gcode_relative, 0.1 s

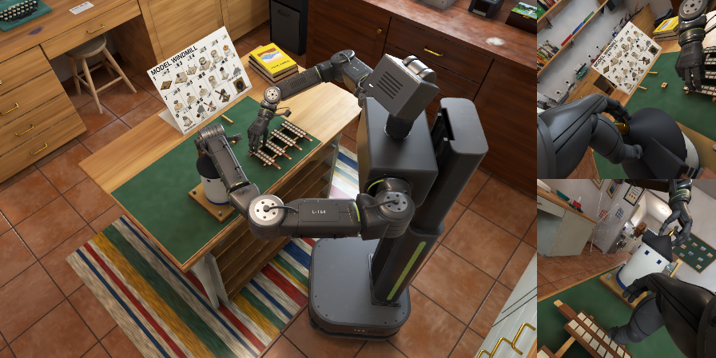R 455 -249 90, 4 34 -94, 48 82 32, 50, tips 13 8 105, 19 71 106, 5 71 105, -8 34 55, -18 33 50. L 584 -70 251, 1 -1 -100, -53 85 -1, 41, tips 12 -13 104, 20 -66 105, 5 -68 105, -8 -35 53, -18 -33 47. Base. Camera 291 758 1226, 8 -60 -80, -100 -9 -3

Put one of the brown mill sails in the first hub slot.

T1 G91 G1 X1.3 Y-3.7 Z-6.1 A-2.7 B2.4 C-1.5 S49.6
T2 G91 G1 X0.0 Y0.0 Z0.0 A0.0 B0.0 C0.0 S26.1
T2 M100 (thumb) -0.9 -1.3 -0.1
